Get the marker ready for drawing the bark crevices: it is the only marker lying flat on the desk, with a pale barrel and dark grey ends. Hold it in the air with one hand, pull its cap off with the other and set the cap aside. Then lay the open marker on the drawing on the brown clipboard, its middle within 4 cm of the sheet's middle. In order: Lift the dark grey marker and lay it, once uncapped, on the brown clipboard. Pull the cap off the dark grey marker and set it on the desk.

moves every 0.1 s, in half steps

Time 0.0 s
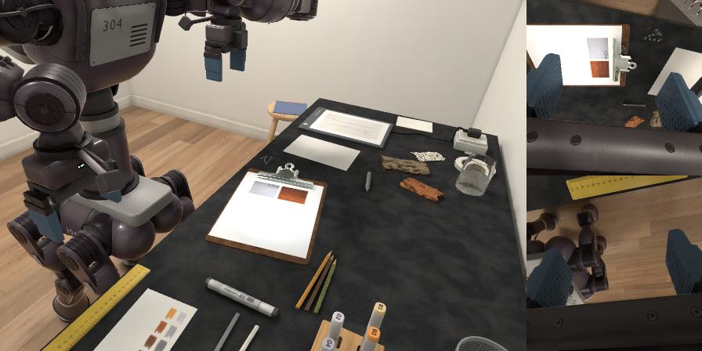C532 R436588353500600499455499410094e353522338 L480565461500600500544500590094e527530533

R500500500500500500462
R508504502 L511504496500496500500
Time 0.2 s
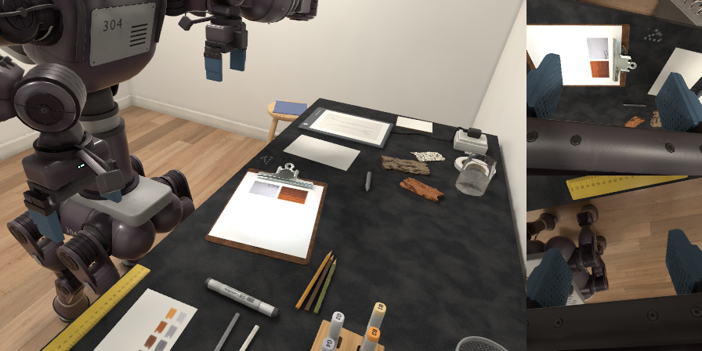C532 R436588353500600499455499410094e353522338 L481565461500600500544500590094e527530533

R521508503 L527510488500488500500
R540518505 L541516483500470500500
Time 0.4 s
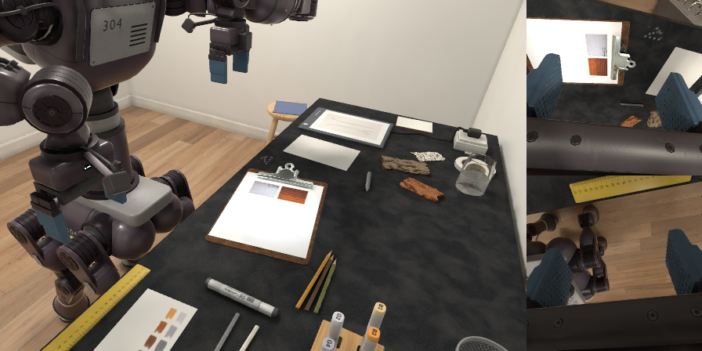C532 R439590353500600499455499411094e355526337 L484566460500600500538500592094e527530533

R558526507499500497500 L544518481500452500500
R573534509 L544516481500442500500
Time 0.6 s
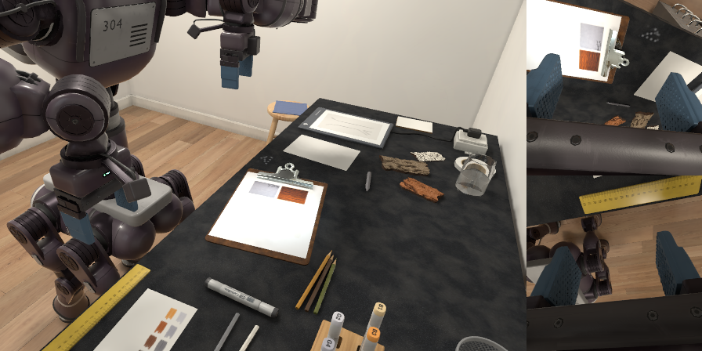C532 R446593354501600499455500411068e360535336 L488568458500600500520500598094e527531534

R581536511497498497500 L545516479500438500500
R586538513 L546516481500436500500
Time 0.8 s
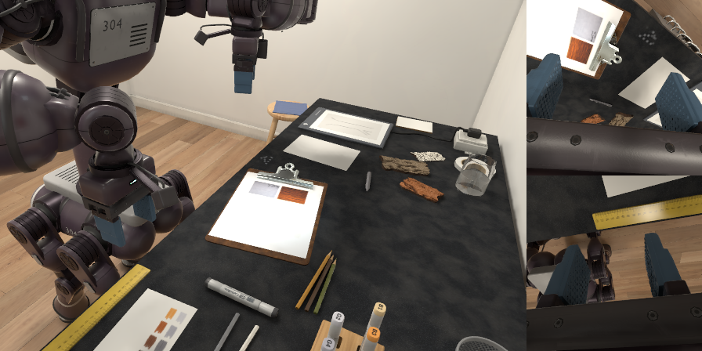C532 R454597355501600498456499410056e367544336 L493570456500600501498499600094e527532534

R587540511498500495500 L546516481498436499500
R587540511 L544516481498438499500
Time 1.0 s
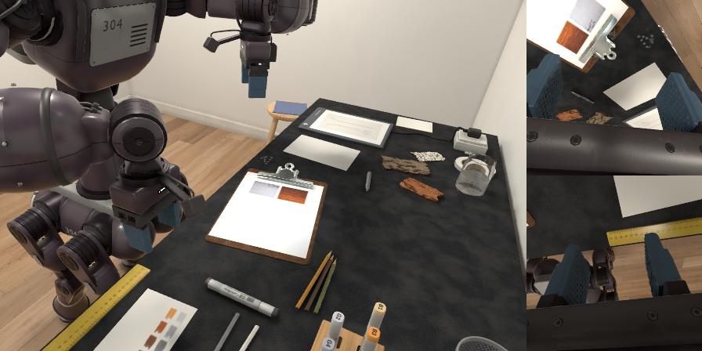C532 R463601356503600498456500410056e376552336 L498571454500600500475500597094e527533535

R585542512498500495500 L542518480500438500500
R583548511 L544518481500438500500
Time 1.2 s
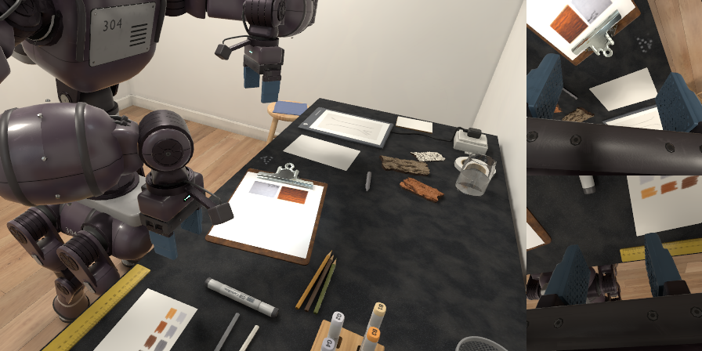C532 R472605357504600498456500410056e384558338 L502573452500600500454500589094e527534534

R576556511498498495500 L546516481500438500500
R565560508 L544514481500438500500
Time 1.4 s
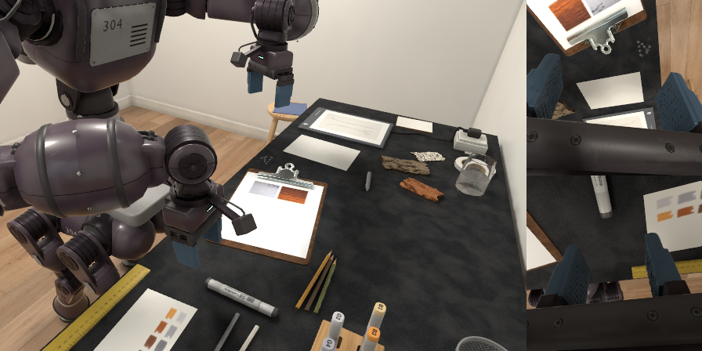C532 R480611359505600497457500410056e391563340 L507575450499600500435499576094e527535534

R548566506 L544516481500436500500
R528560502 L544518481499436497500
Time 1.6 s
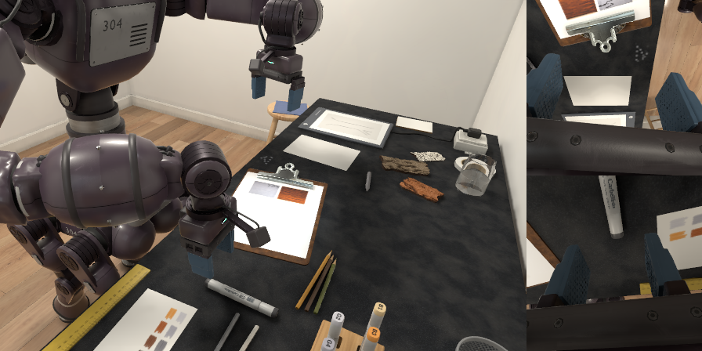C532 R484618359505600497457500410056e396567343 L512576448499600500419499559094e527536533

R513548501 L546518481499438497500
R503528499 L544516481500450500500
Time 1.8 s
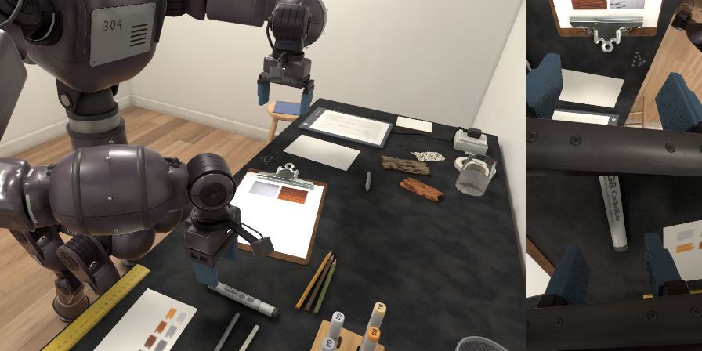C532 R485622359506600497457500410056e398570344 L517578446500600500408500540094e527537532

L541516482500466500500
L532512488500482500500
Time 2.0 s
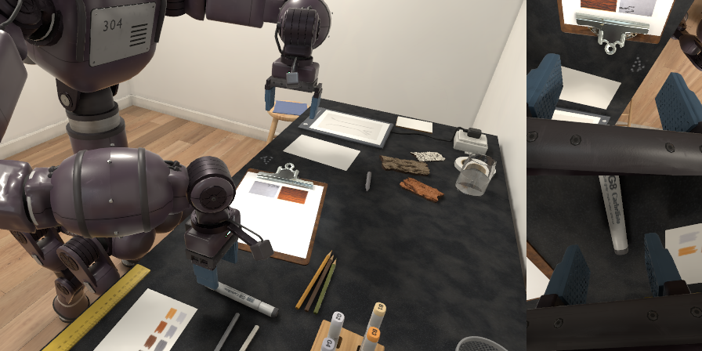C532 R485623359506600497457500410056e398570344 L521580444500600500405500530094e527538530

hold
L503500499
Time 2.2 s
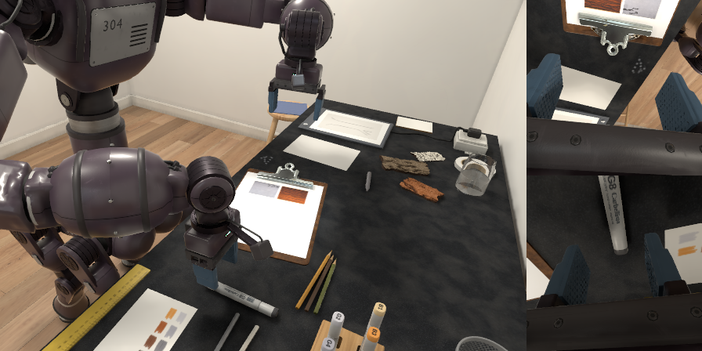C532 R485623359506600497457500410056e398570344 L522580444500600500404500529094e527539530

hold
R500502500500500500484
R507516494500502500500
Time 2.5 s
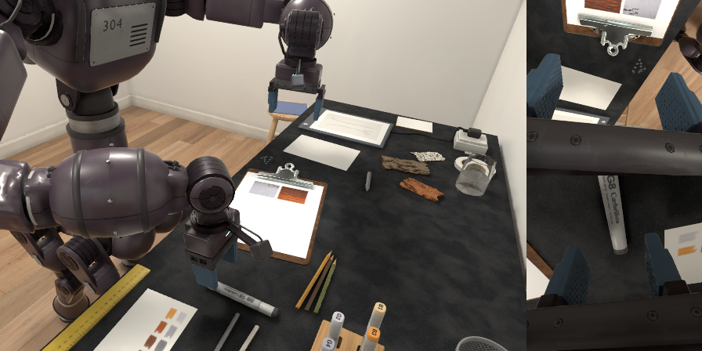C532 R485623359506600497457500410056e398570344 L522580444500600500404500529094e527539530

R515536487
R517548486501502498500
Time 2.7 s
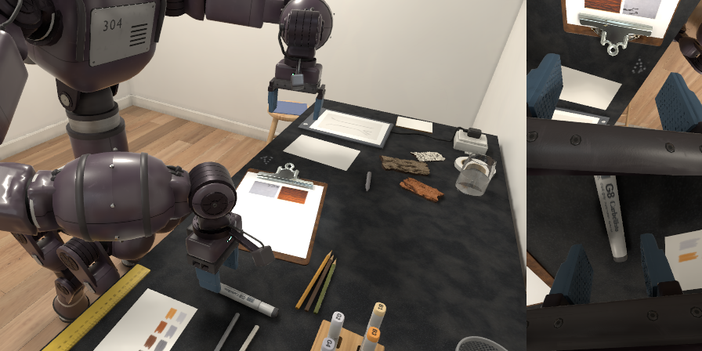C532 R486626358506600497456500410042e399572345 L522580444500600500404500529094e527539530

R513548491e509526515
R504534495
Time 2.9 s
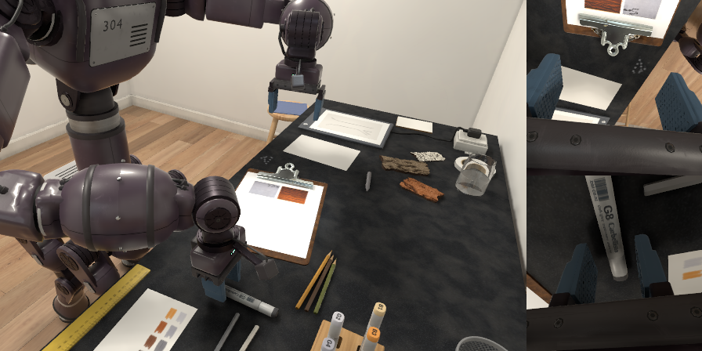C532 R488632357506600497455501410040e400574347 L522580444500600500404500529094e527539530

hold
R500502500
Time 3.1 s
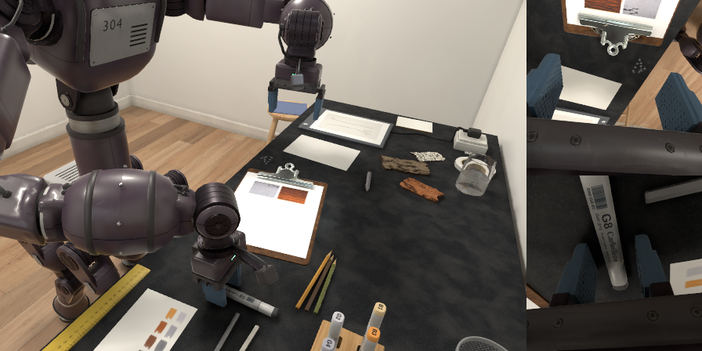C532 R488633356507600497455500410040e400575347 L522580444500600500404500529094e527539530

R500502500500500500460
hold
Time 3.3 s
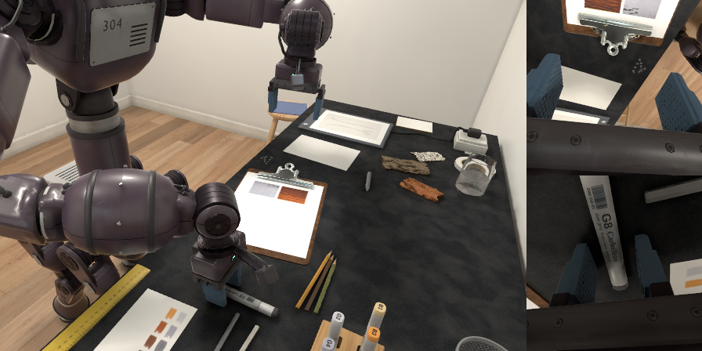C532 R488633356507600497455500410040e400575347 L522580444500600500404500529094e527539530

hold
hold
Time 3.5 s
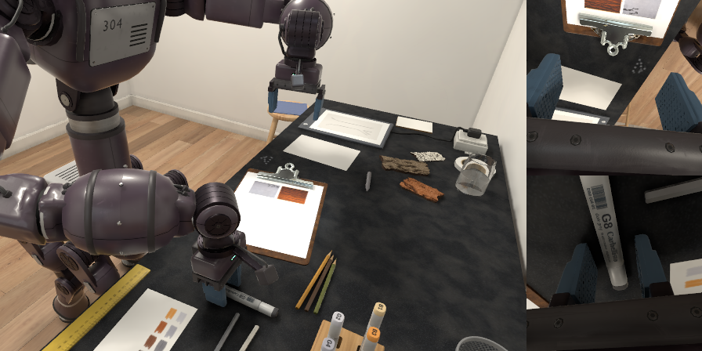C532 R488633356507600497455500410035e400575347 L522580444500600500404500529094e527539530

hold
hold
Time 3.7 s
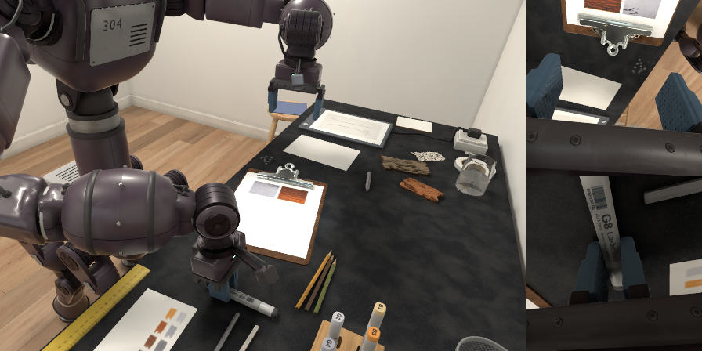C532 R488633356507600497455500410016e400575347 L522580444500600500404500529094e527539530

hold
hold
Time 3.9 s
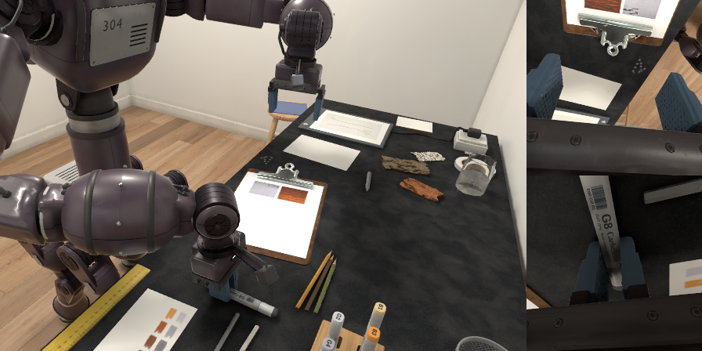C532 R488633356507600497456500410015e400575347 L522580444500600500404500529094e527539530

R502482501 L517506492500492500460
R503458503 L533514484500480500460
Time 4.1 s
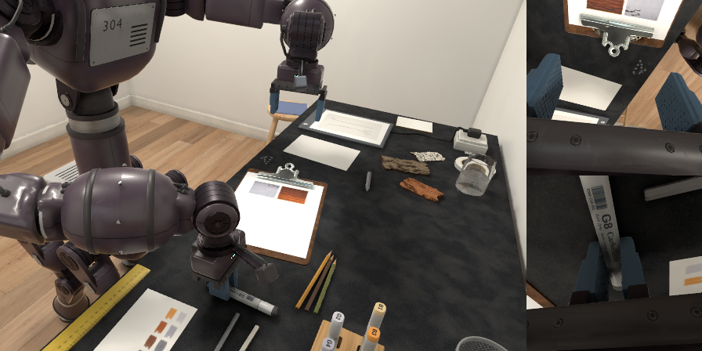C532 R488631356507600497455500410015e400575347 L524581443500600500403500526094e527539529

R507426514500498500500 L543518478500462500460
R511414534499496502500 L544520481501446498500
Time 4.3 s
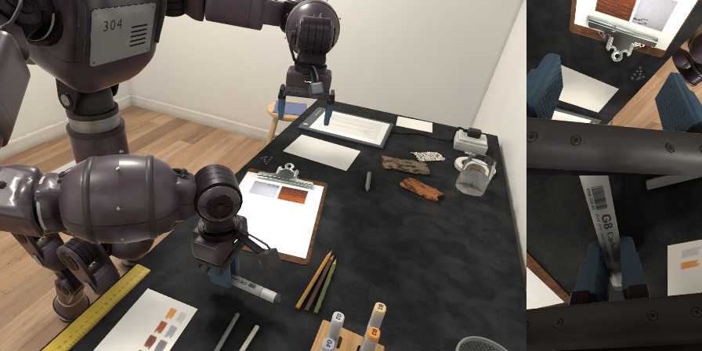C532 R489623359507600497456500410015e400572346 L528583441500600501401500511089e526540527

R525422562500492500500 L544520481501436498500
R534448588500488500500e552502517 L544520481502434501465
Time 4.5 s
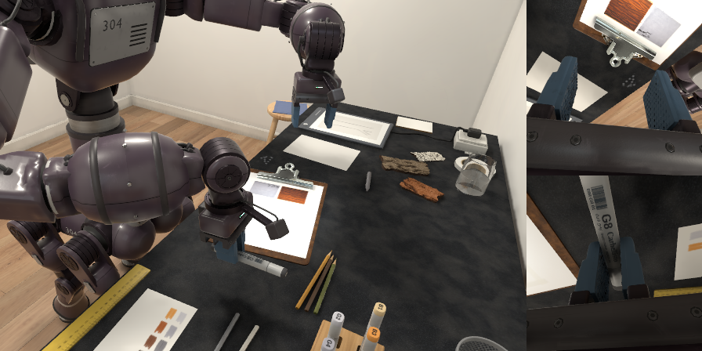C532 R492616366507600497459501409015e403569345 L533585439500600501401500487060e526541525

R540472606500486500500e564516529 L544520481502436501500
R542484609500484500500e569518536 L542518480501436498500
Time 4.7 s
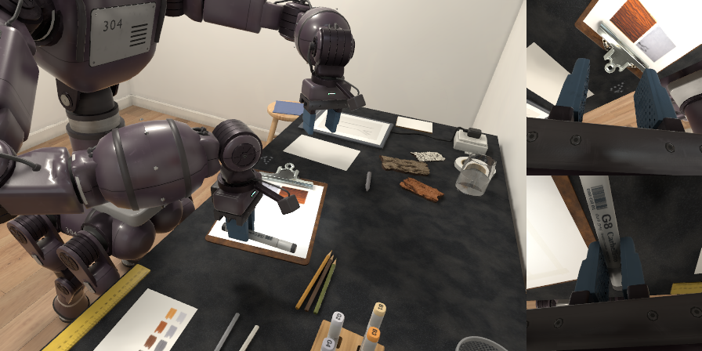C532 R496613377507600497464500407015e410571348 L537587437499600502406500465046e526542522

R542488611500484500500e573516542 L542518480501436498500
R543490614500486500500e573516547 L542518480500436500500
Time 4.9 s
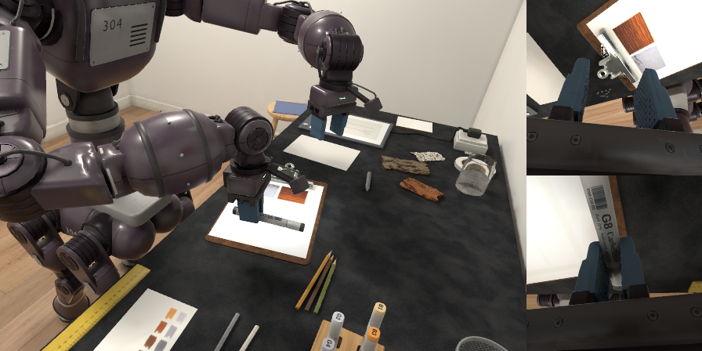C532 R500612388507600498469500405015e417572352 L542589435499600502417500444046e525543519

R543490612500486500500e576514550 L544520481502436501500
R543490612500486500500e576510555 L544520481502436501500
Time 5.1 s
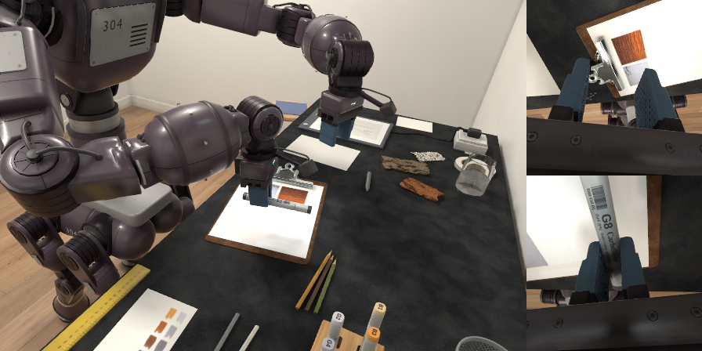C532 R505611400507600498474500403015e425574357 L546591433498600503432500426046e524544516

R542490611500486500500e574506560 L540520479500436500500
R542490611500486500500e571504565 L538522480500436500500
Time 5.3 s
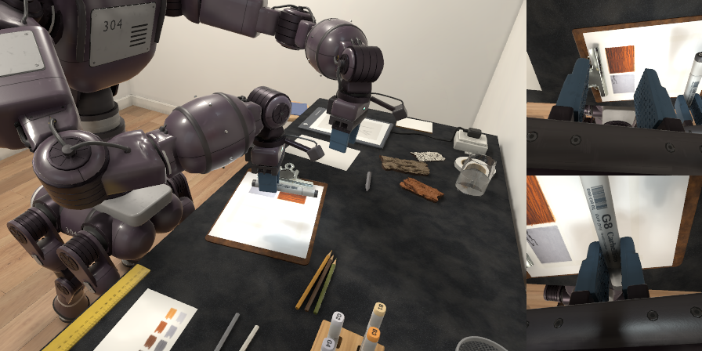C532 R509610412507600498479500402015e433574363 L550593430497600502451500413046e523545512

R541490609500488500500 L528532482500436500500
R539494602500490500500 L515542482500440500500
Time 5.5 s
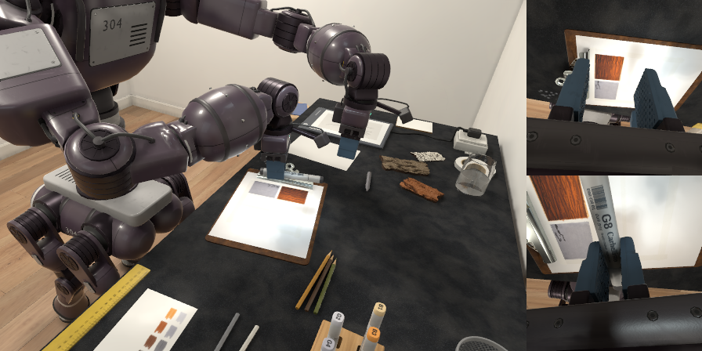C532 R514609423507600498483500401015e440574371 L553597429496600502472500404046e522546508

R531494582501492498500 L489544491500460500500
R520494557501496498500 L470536497500482500500
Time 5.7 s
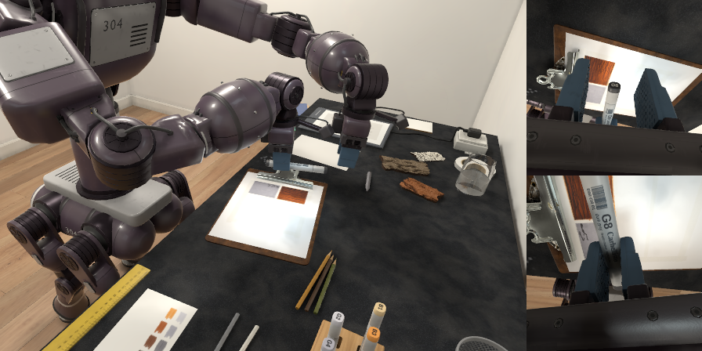C532 R517609431507600499485500401015e446574377 L551601428496600501485501401046e521549507

R509496528 L473520501
hold
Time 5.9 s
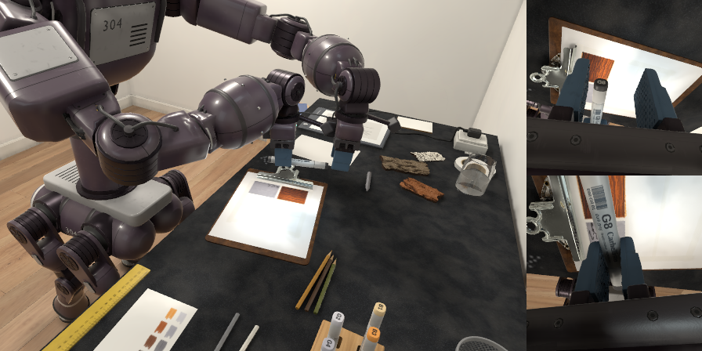C532 R517608433507600499485500401015e448573379 L549603428496600501485500401046e521551508

L499500502500500500500
L500500500
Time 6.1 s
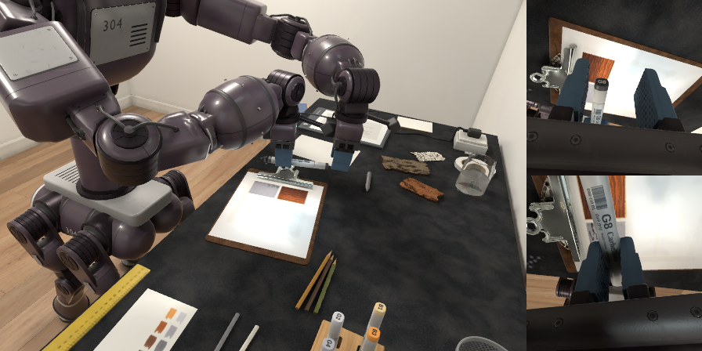C532 R517608433507600499485500401015e448573379 L549603428496600501486500401046e521551508

R500500500 L497502501500500500492
L484512510
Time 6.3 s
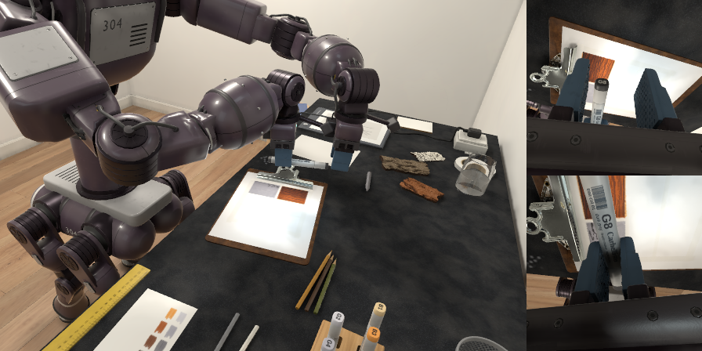C532 R517608433507600499485500401015e448573379 L549603428496600501486500401046e521551508

L471520520499498502500
L467524520
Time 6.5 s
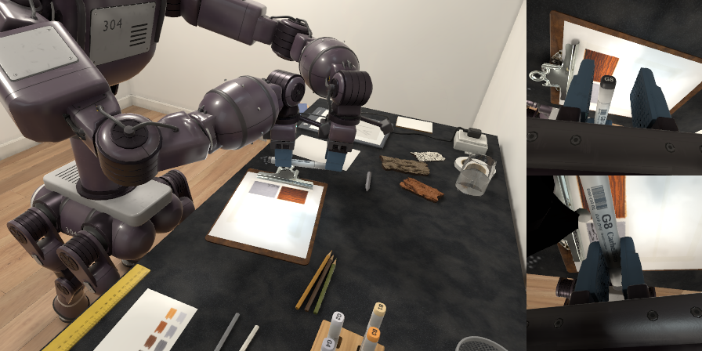C532 R517609433507600499485500401015e448574379 L545606431496600500486500401038e521553512

L468522512
L479514503
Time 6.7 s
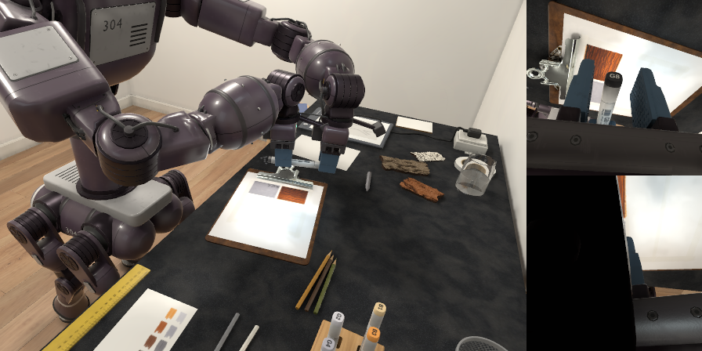C532 R517609433507600499485500401015e448574379 L542608431496600500486500401038e521554514

hold
hold
L500500500500500500462
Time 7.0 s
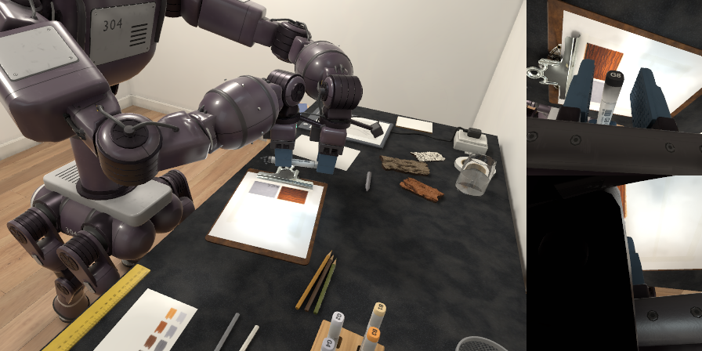C532 R517608433507600499485500401015e448573379 L542608432496600501486500401038e521555514

hold
hold
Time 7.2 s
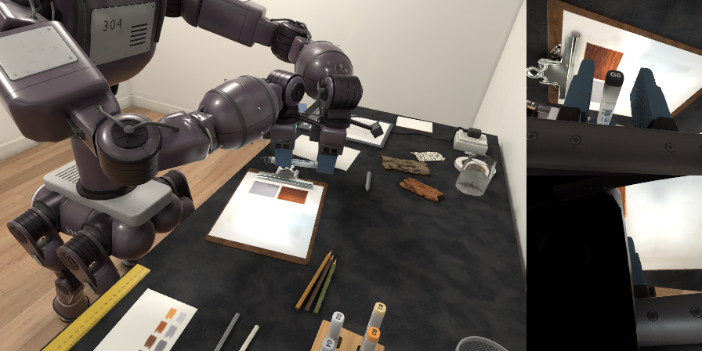C532 R517609433507600499485500401015e448573379 L542608432496600500487500401038e521555514

hold
hold
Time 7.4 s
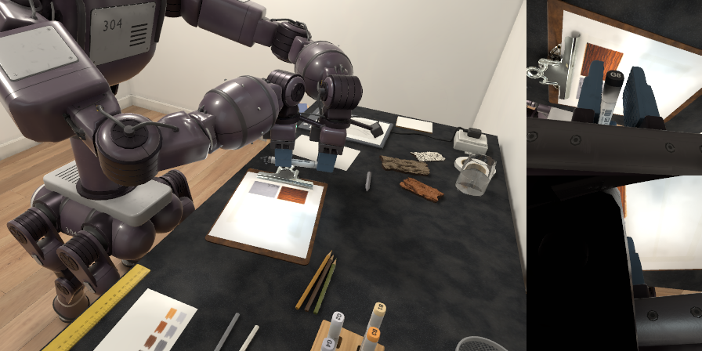C532 R517609433507600499485500401015e448573379 L542608432496600501487500401017e521555514

hold
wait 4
R497500501 L503500499
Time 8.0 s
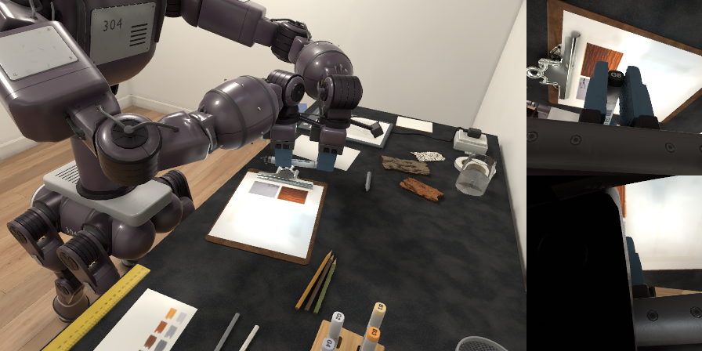C532 R517609433507600499485500401015e448573379 L542608432496600501487500401015e521555514

R493500501 L505500498
R488500501 L512500499
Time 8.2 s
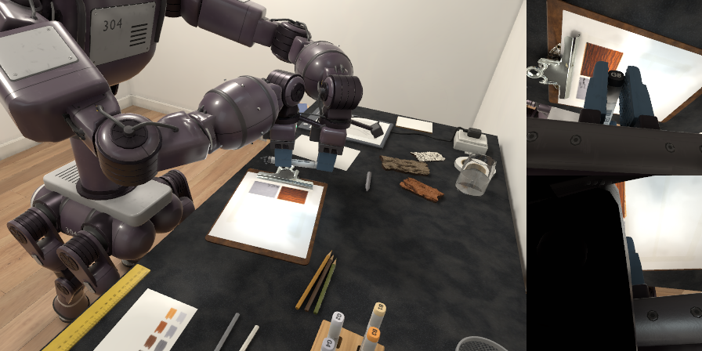C532 R517609433507600499485500401015e448574379 L542608431495600501486500401015e521555514

R483500503 L518500499
R481500502e491512496 L519500498
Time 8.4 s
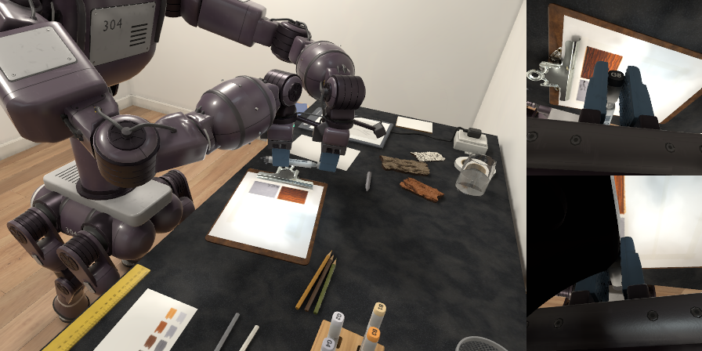C532 R515609433507600499485500401015e447574378 L544608431496600501487500401015e521554514

R479500503 L521500497
R479500503 L521500497
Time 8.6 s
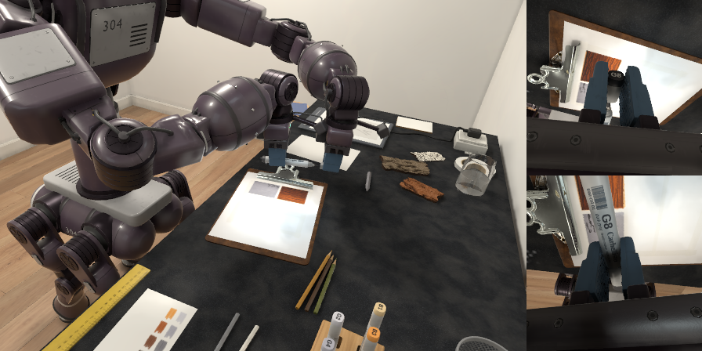C532 R513609434507600499485500401015e446576378 L546608431495600501486500401015e521554512

R481498502 L519500498
R488500501 L510500498
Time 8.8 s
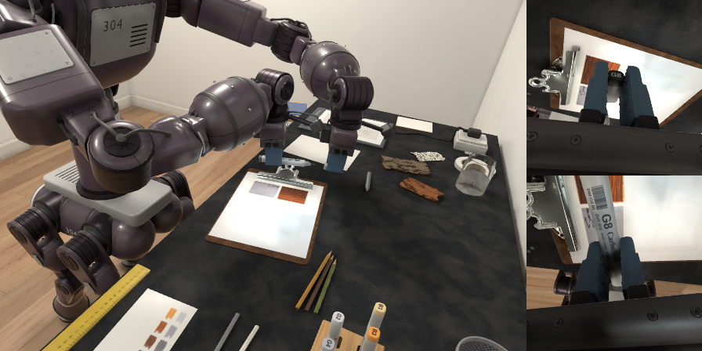C532 R511608434508600499485500401015e445576377 L548608431495600501486500401015e521554511

hold
hold
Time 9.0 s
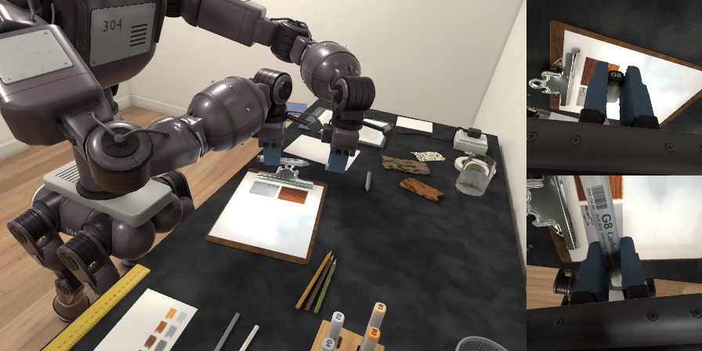C532 R511609434507600499485500401015e445576377 L548608431496600501487500401015e521554511

hold
R494506493 L516512503
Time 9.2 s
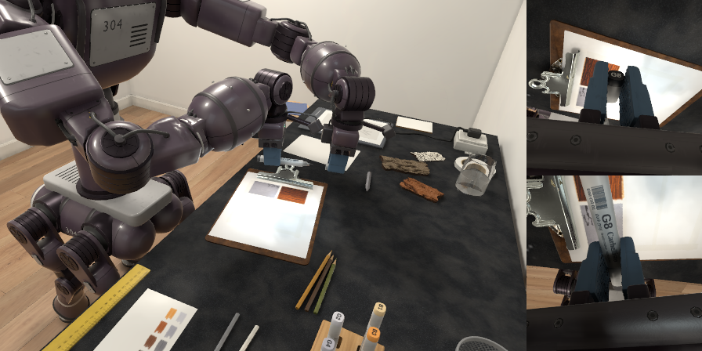C532 R511609434507600499485500401015e445576377 L548608431496600501487500401015e521554511

R490516484 L533532509
R485530471 L549562513
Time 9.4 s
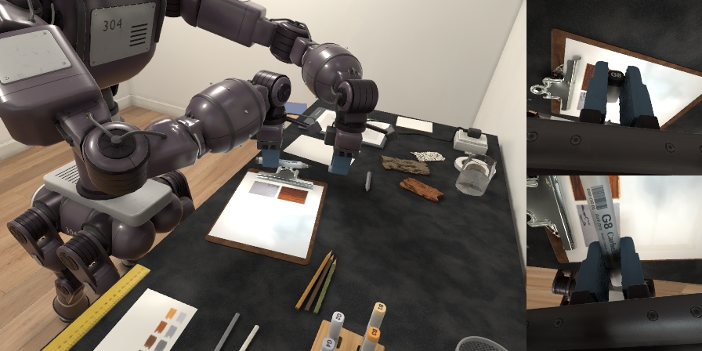C532 R510610432507600499485500401015e443577375 L551611431495600501486500401015e520555510

R479536464 L555584514
R475540458 L543590511
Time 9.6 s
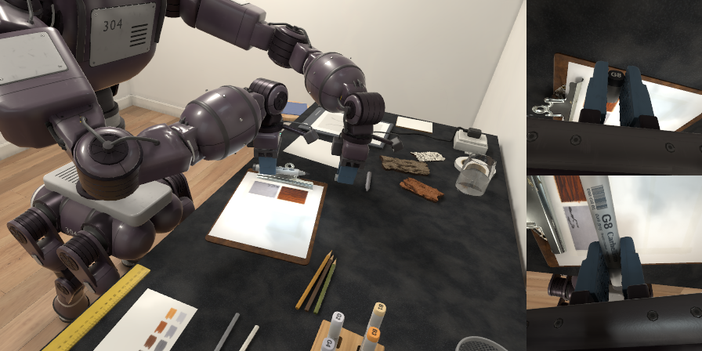C532 R508614429507600499485500401015e440578373 L557619433495600501486500401015e519558507

R475540458 L523582506
R482532468e466516482 L510558502
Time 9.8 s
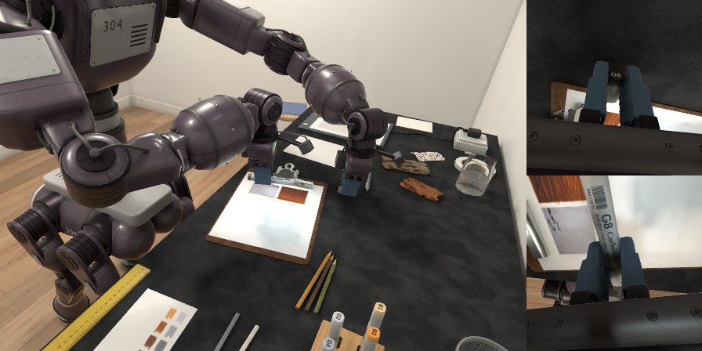C532 R505618424507600499485500401015e436579370 L560628434495600501487500401015e516561504

R486522478 L504536502498500499522
R493512490 L500516500
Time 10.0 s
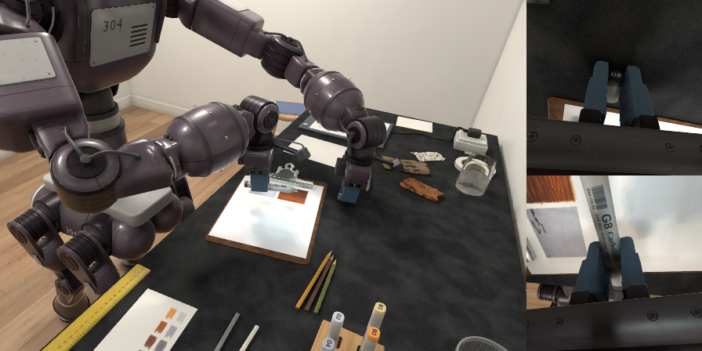C532 R503620422507600499485500401015e433581369 L560632434495600500486500401015e515563502

L499508502500500500500
hold
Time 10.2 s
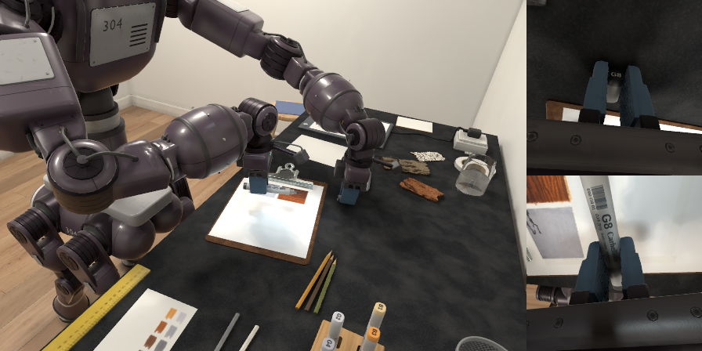C532 R503621421507600499485500401015e433581368 L560633434495600500486499401022e515563502

R500500500 L500500500
hold
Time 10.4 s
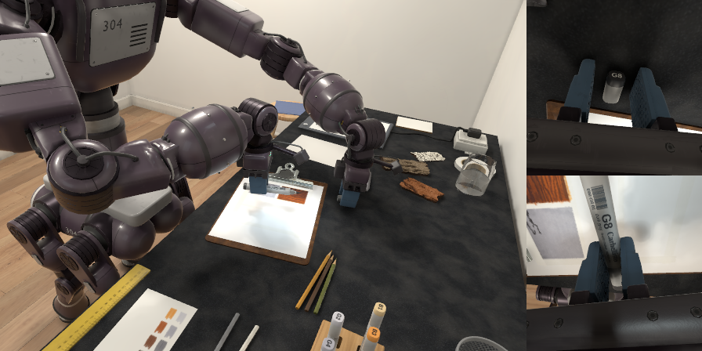C532 R503621421507600499485500401015e433581368 L560633434495600500486500401037e515563502

hold
hold
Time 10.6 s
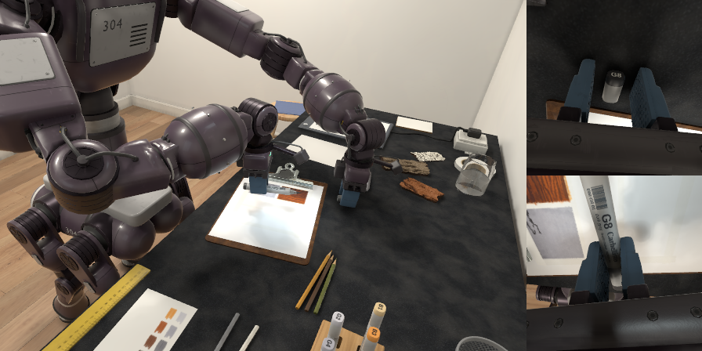C532 R503621421507600499485500401015e433581368 L560633434495600500486500401037e515563502

R500510500 L500480500
R500520500 L499454502
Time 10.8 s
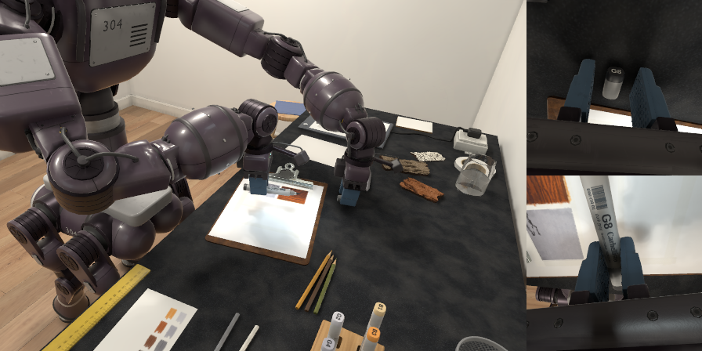C532 R503622421507600499485500401015e432581368 L560630434495600500487500401037e515563502

R500534500 L499420506
R500540500 L494402513
